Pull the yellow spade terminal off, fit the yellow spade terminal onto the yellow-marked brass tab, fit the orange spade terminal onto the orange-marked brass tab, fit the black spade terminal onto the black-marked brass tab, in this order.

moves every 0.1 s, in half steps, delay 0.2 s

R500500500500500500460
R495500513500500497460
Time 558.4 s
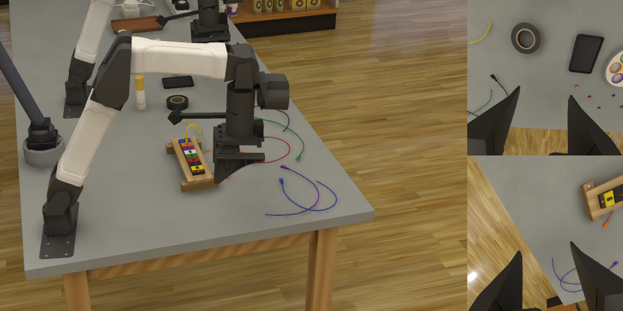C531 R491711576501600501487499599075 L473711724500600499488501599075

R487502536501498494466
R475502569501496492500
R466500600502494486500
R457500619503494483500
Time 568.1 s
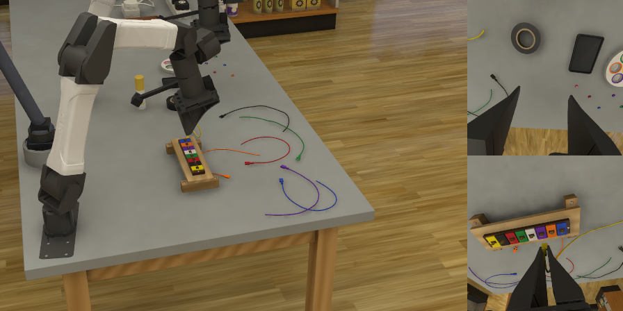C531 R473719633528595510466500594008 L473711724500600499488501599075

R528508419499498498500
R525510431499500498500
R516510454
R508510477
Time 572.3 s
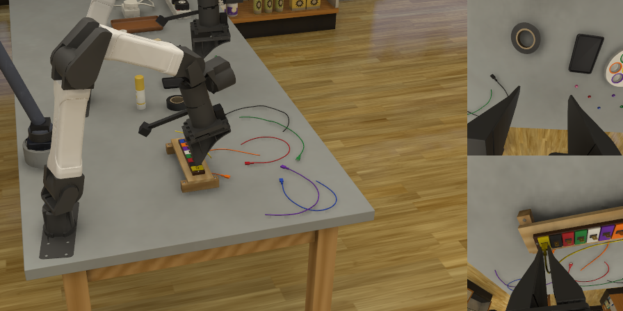C531 R479725613529595507466503594019 L473711724500600499487501599075

R497490500
R496478498
R497462495500494500500
R497450492500482500500
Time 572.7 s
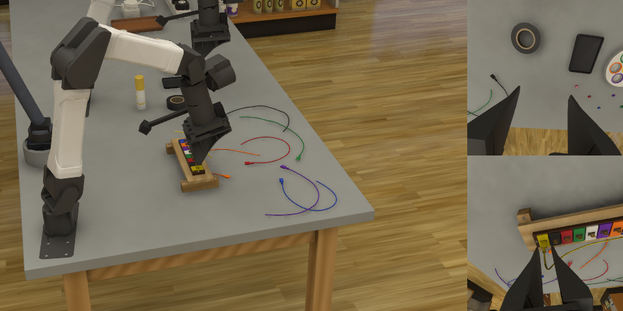C531 R479724613529595507466503594019 L473711724500600499487501599075

R500448490498464501500
R505456487494448502500
R514470485492438503500
R525486490492434503500
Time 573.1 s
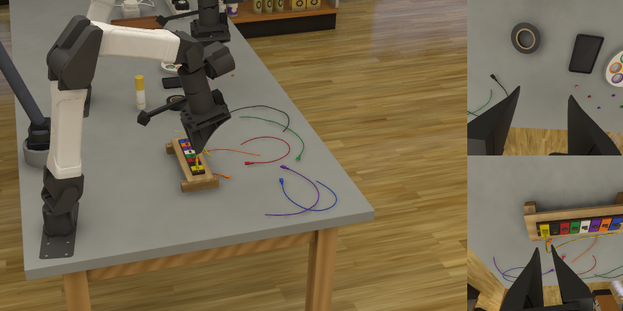C531 R479715611527596511449504586019 L473711724500600499487501599075

R534498496492432503500
R539504499492432503500
R540506501491430504500
R540510504491430504500
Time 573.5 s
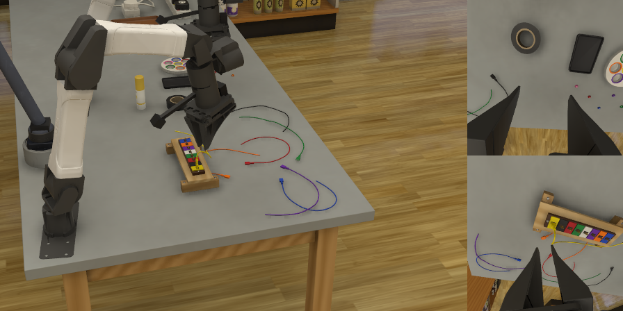C531 R485714610520597516418507556019 L473711724500600499487501599075

R535514507492432503500
R526522513492432503500
R519528521492430503500
R518532522492430503500
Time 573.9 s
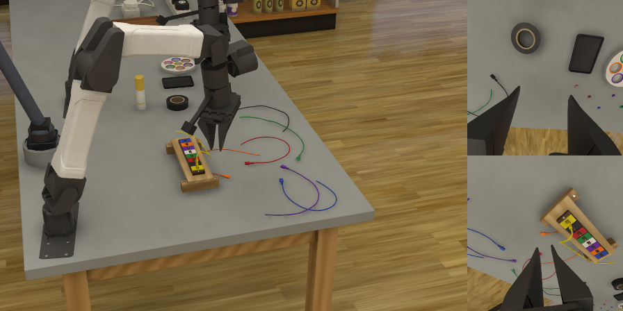C531 R492716611511598518401508515019 L473711724500600499487501599075

R516532526492430503500
R516532526492430503500
R513534525491430504500
R509534520490432503500
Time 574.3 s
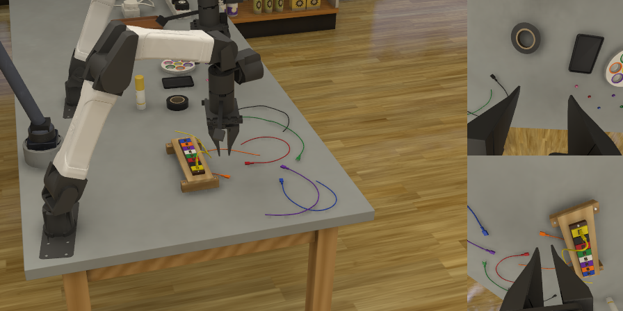C531 R495722615502599515405507471019 L473711724500600499487501599075

R503536518490432503500
R497536517491432501500
R493536515493438500500 L500500500
R491528511494452502500
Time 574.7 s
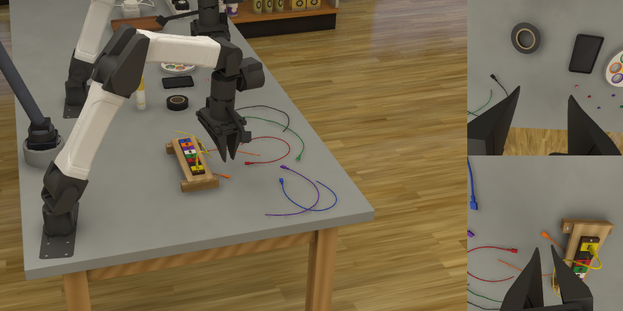C531 R496728619495600509426502433019 L473711724500600499487501599075

R493520507496468501500
R498510504
hold
hold
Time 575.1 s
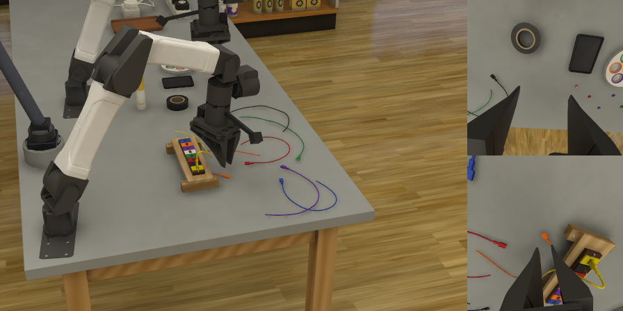C531 R495732621493600505444500417019 L473711724500600499488501599075

R498506501500498500494
R496510501500500500500
R491516501
R487520502500502500500
R488522504
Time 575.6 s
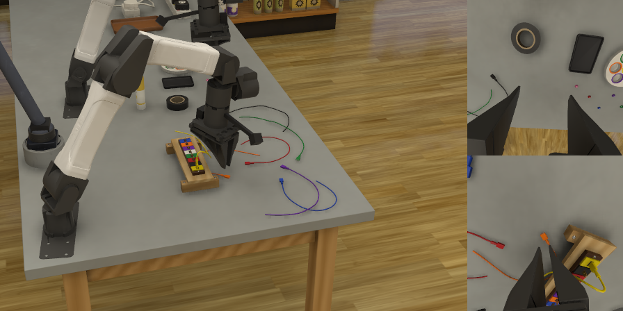C531 R494733621493600505444500417013 L473711724500600499488501599075

R491524501501502502500
R496522501
R497520502
R498516501
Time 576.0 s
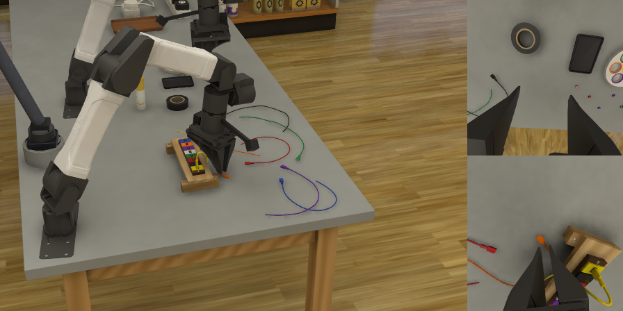C531 R492737621492600505443500418013 L473711724500600499487501599075

R497514500
R496510501
hold
hold
R497510500500500503497
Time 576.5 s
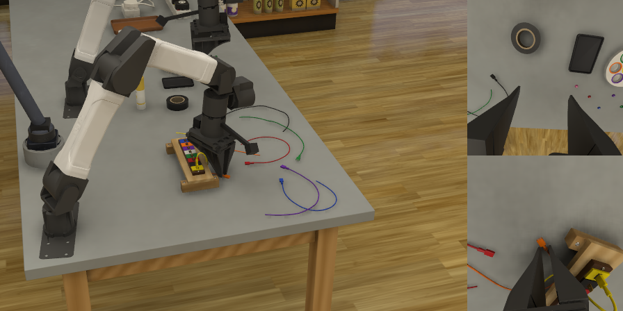C531 R493739621493600505443500418013 L473711724500600499487501599075

hold
R494508499500500503497
hold
R492510496498502504497
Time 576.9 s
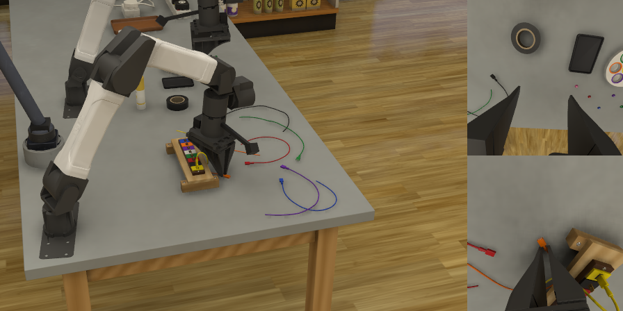C531 R493739622493600506444501417005 L473711724500600499487501599075

hold
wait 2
R494498495498506504500
R498488494502512503508
R513480501508528501500
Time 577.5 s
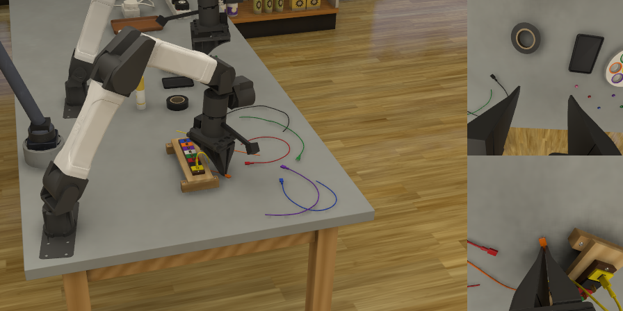C531 R493739622493600506443501418004 L473711724500600499487501599075

R530474508518544497500
R536472513522554497500
R533472516525558497500
R521468522525560497500
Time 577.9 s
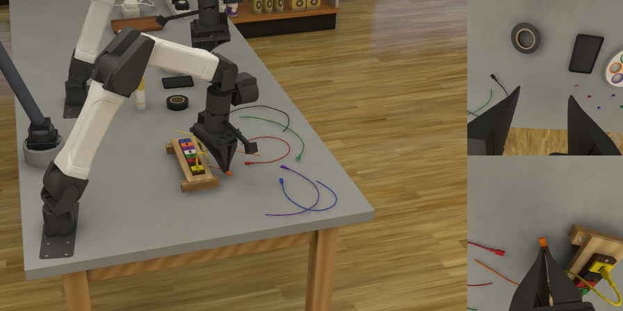C531 R497735622496599514428507431004 L473711724500600499487501599075

R510464527525560497500
R504458529524560495500
R496458530525562494500
R484460526525562494500
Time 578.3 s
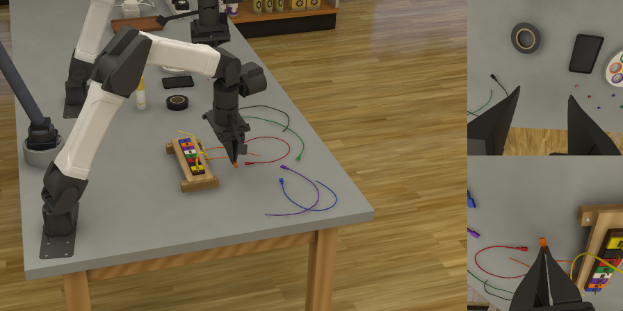C531 R500729627509595529407518469004 L473711724500600499487501599075

R475464523525562494500
R468464520525562494500
R465466520527562496500
R463466521527562496500
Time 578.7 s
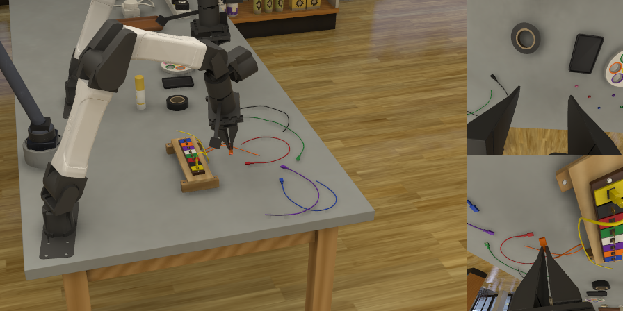C531 R497723631523590537403523505004 L473711724500600499487501599075

R462468522528562495500
R462474522527562493500
R460480523528564495500
R457488526527564496500
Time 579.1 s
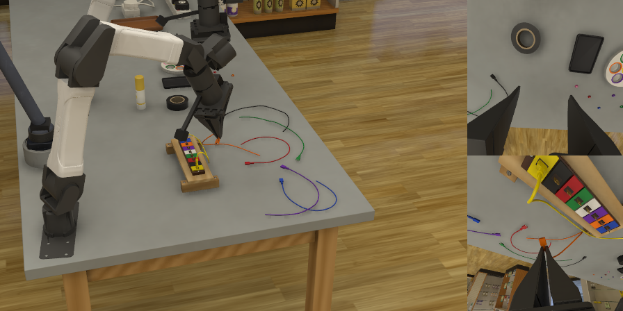C531 R489716635543582538416520551004 L473711724500600499487501599075

R455494527527562496500
R459504525527562496500
R463512521527560496500
R474518516524550495500
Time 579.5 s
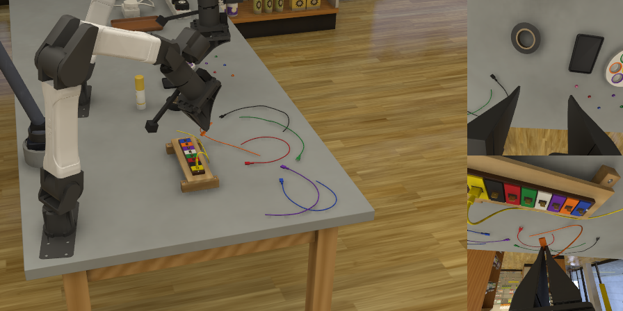C531 R481715639557576531440512579004 L473711724500600499487501599075

R486520512517538496500
R496514508510522497500
hold
R501502502
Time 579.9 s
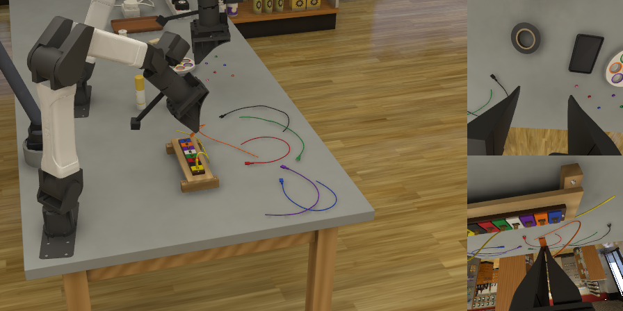C531 R477719641566572522467501594004 L473711724500600499487501599075

hold
hold
R500506500499502498509
R497514500
R497520500
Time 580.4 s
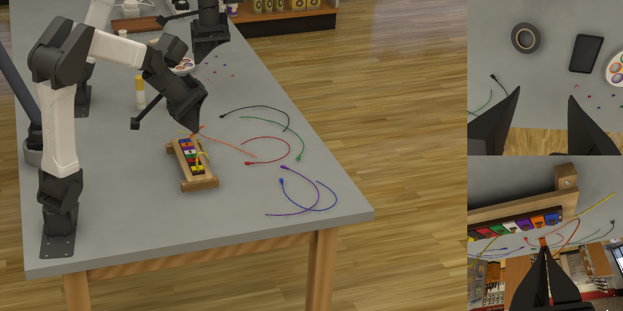C531 R476720642566571522467501595004 L473711724500600499487501599075

R498522501
R500518500
R500510500
R497504500500502500500
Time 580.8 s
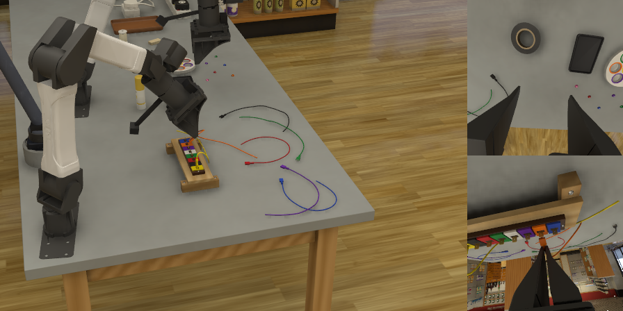C531 R476723641567571521468502595004 L473711724500600499487501599075

R493502497
R489500495498500501500
R487498492497500502500
R484494494497500507500
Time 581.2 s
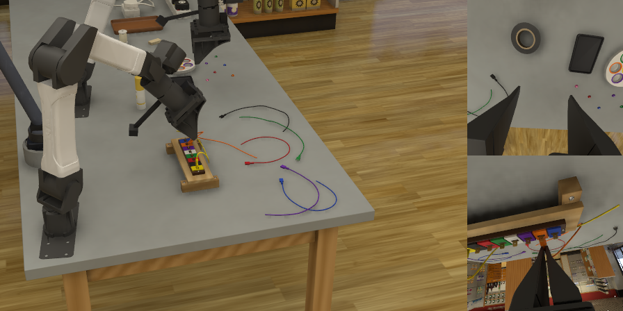C531 R475723641566572521468502595004 L473711724500600499487501599075

R479492495496500512500
R478496493493498525500
R481502491488498535500
R484506492487498544509
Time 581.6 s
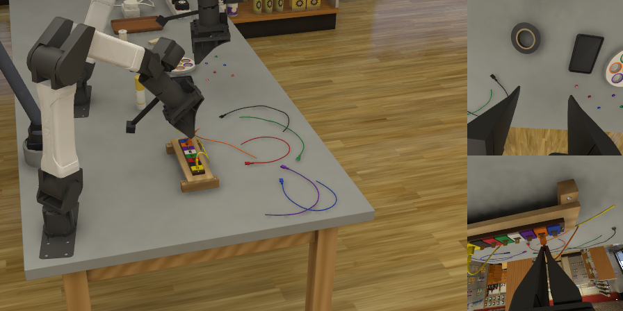C531 R473722641562576520468501595005 L473711724500600499487501599075

R486506490485498548500
R487506492483498549500
R490506493483498549500
R493506493485498540500
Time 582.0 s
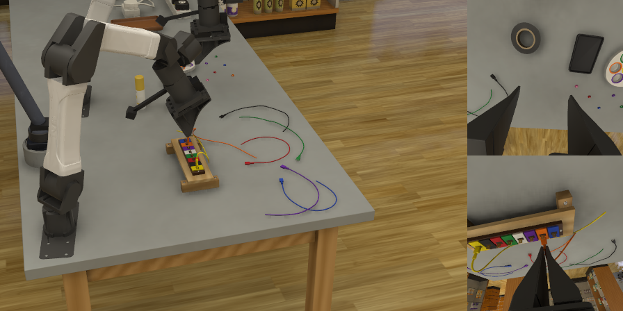C531 R472722640539591514466500594005 L473711724500600499487501599075

R493504493489498533500
hold
hold
R495502496
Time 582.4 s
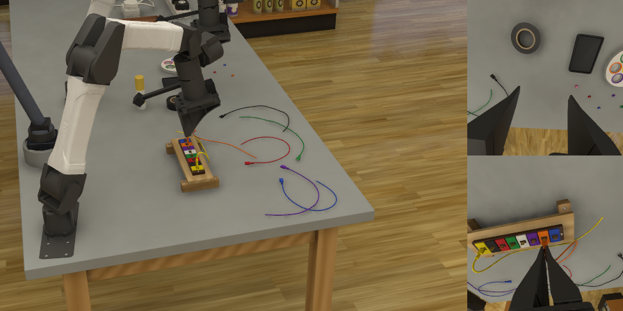C531 R471723640520598508465499594005 L473711724500600499487501599075

hold
R496502498498500504490
R498498497498500501500
R499496498497500500500
R500490497497498500500
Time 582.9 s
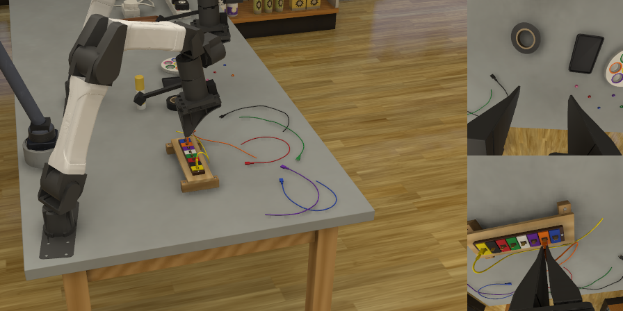C531 R471723640520598508466499594004 L473711724500600499487501599075

R499486498499498498500
R494490499498496501500
R492492499497494502500
R493494500
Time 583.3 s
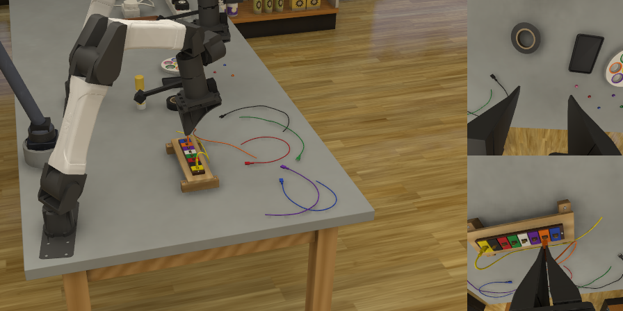C531 R471721640520598507465500594004 L473711724500600499487501599075

hold
hold
hold
R500504500501502502500
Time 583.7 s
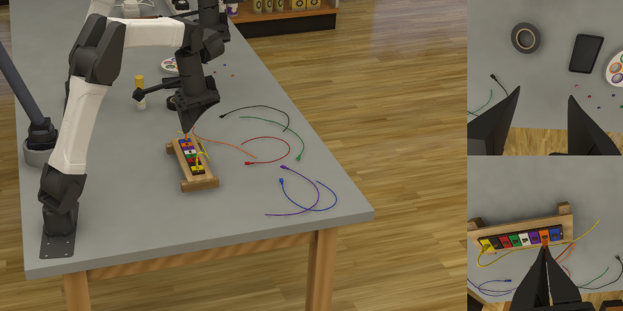C531 R470720640519598507463500593004 L473711724500600499487501599075

R503506500
R501510502501504502500
R501512502501504502500
R500512500
R501512502
R500512503
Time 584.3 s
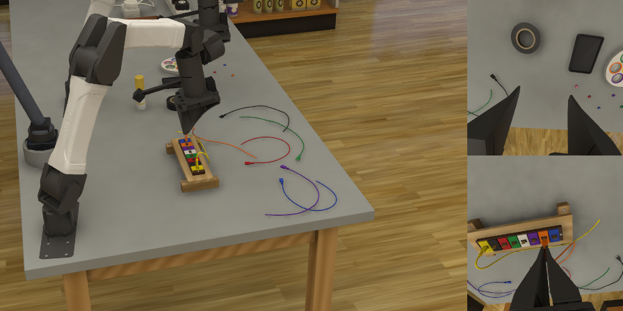C531 R471722640519598507465500594004 L473711724500600499487501599075

R500512503
hold
hold
hold
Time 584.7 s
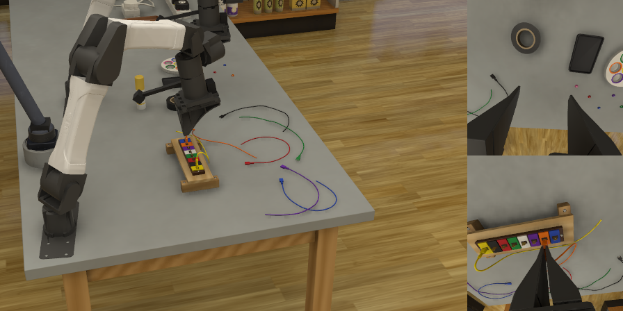C531 R470722640519598507465500594004 L473711724500600499487501599075

hold
R502522503503500500500
R502536503506498498500
R502554503504498499500
R504560502501498502500
R504522502
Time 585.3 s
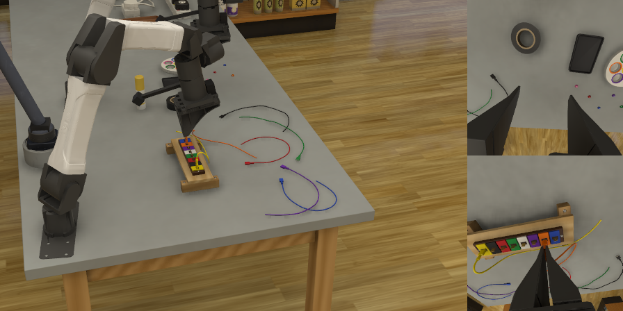C531 R470725639520598510464498593004 L473711724500600499487501599075

R504482502
R506476501
hold
hold
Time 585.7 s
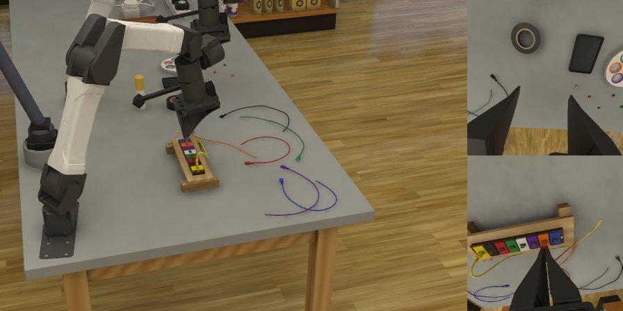C531 R471724639519598511464497593004 L473711724500600499487501599075

R499494498500500500511 L511510485498490501460
L526522467497478502460
R499494498 L541540444495464506460
L553552426494452509467
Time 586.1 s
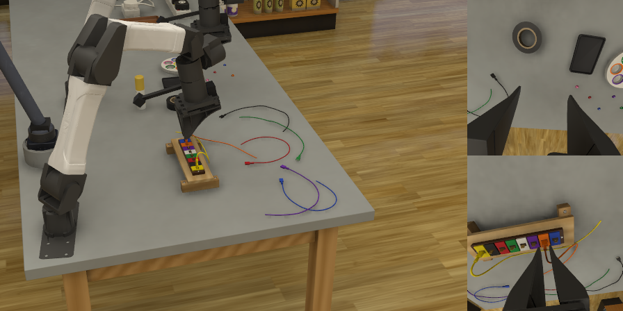C531 R471723640519598511464497593015 L475712721499600499482501598051

R499496498 L559560417494446512500
L559562414494444512500
R499488498 L556562413494444512500
R496476498497500500503 L554560417494444512500
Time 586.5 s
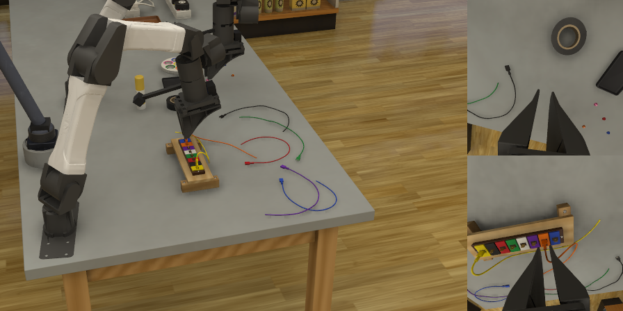C531 R470723640519598511464497593015 L484722707493600494452502588018

R489456495497496500500 L546550430495454511500
R480440489497490500500 L535538448496468508500
R471444466497478502500 L521522471497482502500
R466458438495466503500
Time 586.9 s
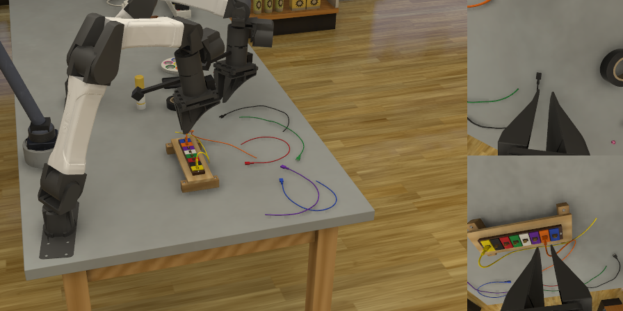C531 R469716639519598510461498592018 L492731695489599489428500570018

R467476416495458503500
R473490404495456503500
R479498412495464503500
R484500433497472502500
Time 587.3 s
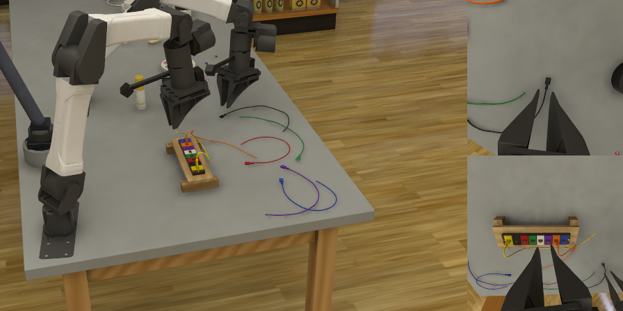C531 R463711623513599510438500579018 L493732693489599488426500568018

R491500463498484501500
R496500483
hold
hold
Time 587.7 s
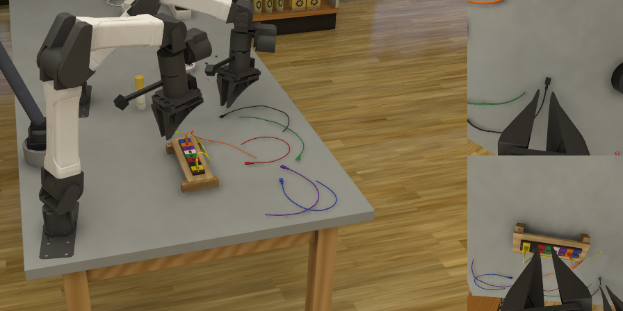C531 R461711616512599510432501573018 L493732693489599488426500568018

L503510500500498500492
L503518505502500499500
L503528508
L500534510
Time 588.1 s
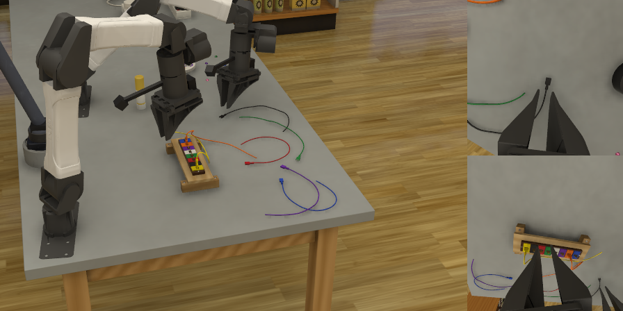C531 R461711616512599510431501573018 L494734694490599488426500568010

L500534510503500500500
L499530506
L500522503
L500516503
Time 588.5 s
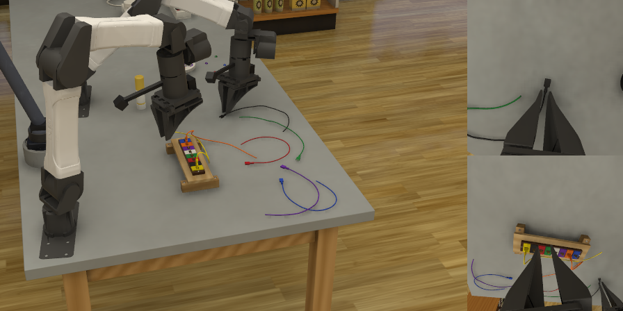C531 R461711616512599510431501573018 L494739695490599489426500567010

L500514503
hold
hold
L501514504503502500497
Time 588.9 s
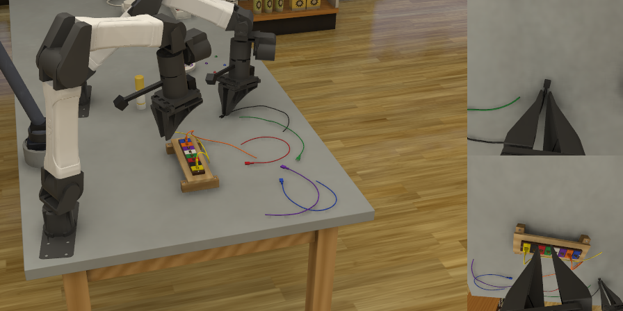C531 R461711616512599510431501573018 L494740694490599488426501567010

hold
hold
L504514502503500498497
hold
hold
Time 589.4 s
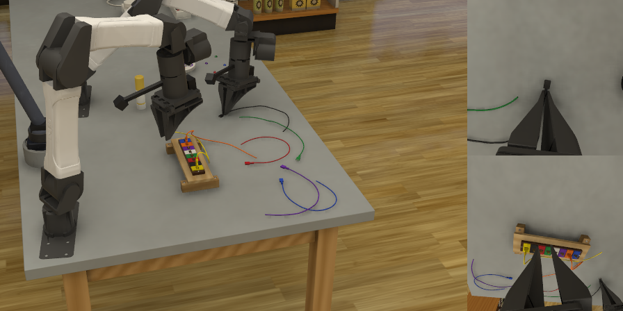C531 R461711616512599510431501573018 L493740695489599488426500568003

hold
hold
L502504499503500500508
L495494496
L486486488502498499500
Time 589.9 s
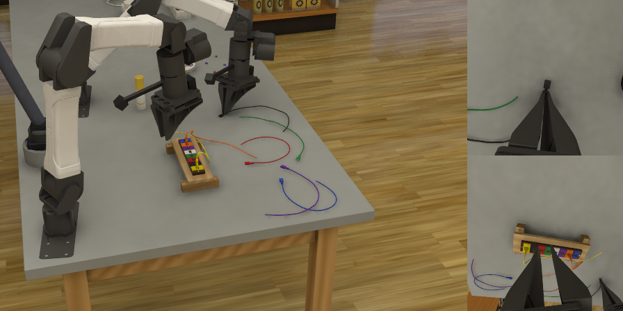C531 R461711616512599510431501573018 L493740695489599489426500568004

L476482480500498497500
L456482470499496498500
L434486459499496498500
L420490449
